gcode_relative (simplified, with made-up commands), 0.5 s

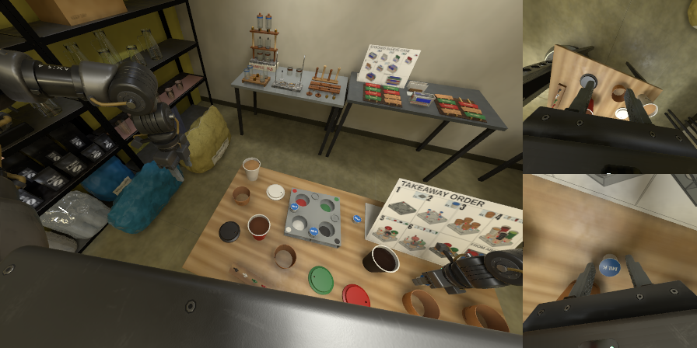R 293 -576 23, 0 0 -100, 29 -96 0, 55. L 450 330 310, 0 0 -100, 100 -3 0, 55. Base. Camera 124 11 778, 60 9 -80, 15 -99 0

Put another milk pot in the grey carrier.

T1 G91 G1 X1.2 Y1.7 Z2.2 A0.0 B0.0 C-1.0 S29.8
